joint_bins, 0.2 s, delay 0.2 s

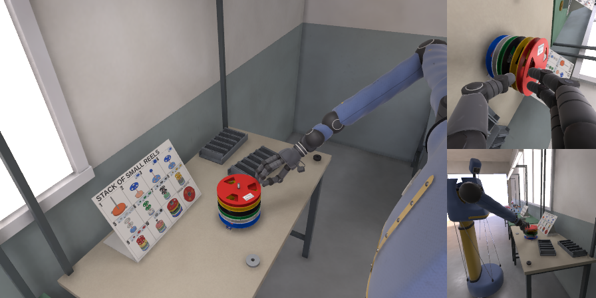R joints 84 82 -122 124 -4 0 60, 627 -310 160, 52 65 -55, 30 47 83, 23, tips 0 -24 177, 15 22 178, -15 22 178. Torso joints 838. Base. Camera 208 611 1040, 45 -68 -58, -85 -52 -4

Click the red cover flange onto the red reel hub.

138 121 136 132 97 120 103 40 128 128 128 128 128 128 128 128 128 128 128 128 128
